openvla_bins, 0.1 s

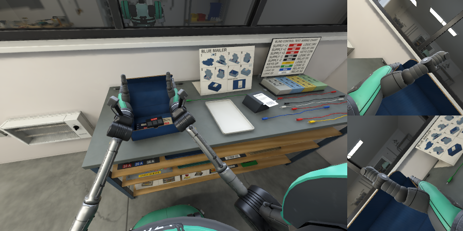R -74 -124 544, -86 -37 35, 51 -61 60, 96, tips 123 19 41, 28 143 98, 4 139 114, -18 147 95, -39 124 84. L -155 -115 525, 56 -58 59, 83 42 -36, 96, tips 123 -19 41, 25 -136 106, 4 -139 114, -17 -145 98, -39 -123 85. Base. Head -12 41. Camera 497, 2 -70 -72

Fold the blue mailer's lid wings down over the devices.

129 135 124 132 127 127 255 128 128 128 128 128 128 128 128 128 128 128 128 128 128 128 130 135 124 132 127 129 255 128 128 128 128 129 128 128 128 128 128 128 128 128 128 128 128 128 128 128 128
